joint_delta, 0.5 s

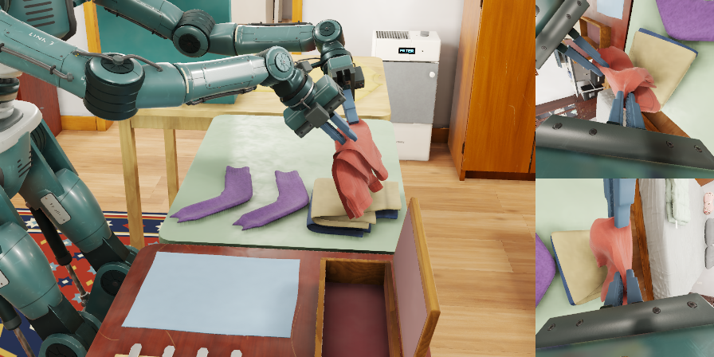R joints 70 9 -78 61 -138 49 -41, 684 14 905, 65 26 -71, 72 10 69, 8. L joints 57 8 -15 39 65 -72 7, 687 108 906, 33 -72 -61, -1 64 -77, 6. Torso joints 404. Base. Camera 763 -1235 1414, -17 89 -43, 98 18 0

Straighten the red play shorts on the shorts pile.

R498506505504513490487496 L506501494505493495511499 B500500500
